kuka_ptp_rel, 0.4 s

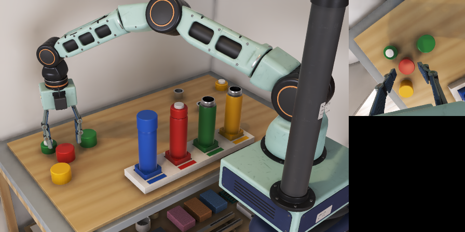R joints -16 69 26 54 -27 62 57, 616 309 84, 0 0 -100, -30 -95 0, 72. Torso joints 422. Base. Camera -491 762 864, 67 -53 -52, -61 -79 1

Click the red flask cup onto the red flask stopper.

PTP_REL {A1 -0.64, A2 2.90, A3 -0.95, A4 -0.88, A5 -0.34, A6 -2.34, A7 0.05}
